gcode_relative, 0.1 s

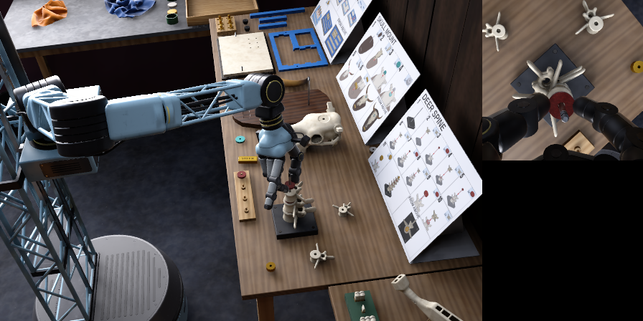R 715 -279 1020, 17 -26 -95, -72 -69 6, 23, tips 0 -25 177, 30 125 157, 0 21 179, -30 -25 119. Base. Camera 535 -1292 2041, 4 74 -67, 99 -12 -8

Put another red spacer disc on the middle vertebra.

G91 G1 X0.0 Y-0.2 Z-4.3 A0.0 B0.0 C0.0 S7.9
